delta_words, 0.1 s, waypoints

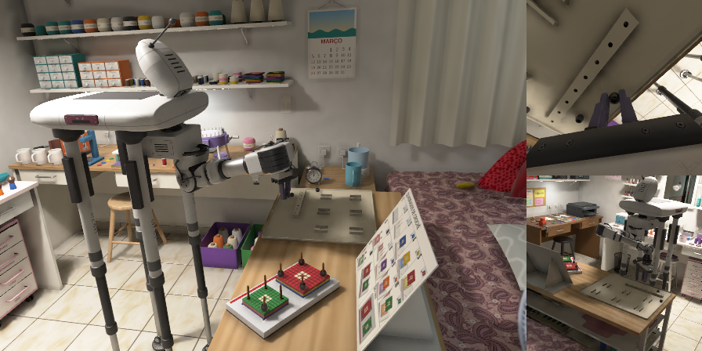R 62 665 1564, 1 100 1, -74 1 -67, 19. Base. Camera 723, -2 34 94, 100 5 0

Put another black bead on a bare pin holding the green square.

R left 16 up 12 near 81 tipaway 0 close 5 B500500500
